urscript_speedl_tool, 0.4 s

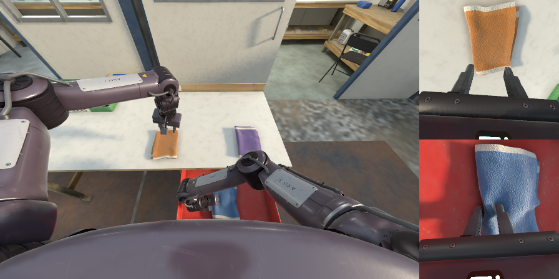R 25 808 174, 39 89 24, 91 -41 0, 24. L -202 522 435, -25 95 19, -97 -26 4, 50. Base. Head 0 54. Camera 1508, 0 81 58, 100 0 0

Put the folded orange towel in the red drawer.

speedl(in_tool([0.008, -0.001, -0.027, 0.14, -0.01, 0.03]), a=5) # right
rq_move(199) # right
speedl(in_tool([0.000, 0.000, 0.000, 0.00, 0.00, 0.00]), a=5) # left
rq_move(138) # left
set_base([0.000, 0.000, 0.000])
set_head([0.00, 0.00])
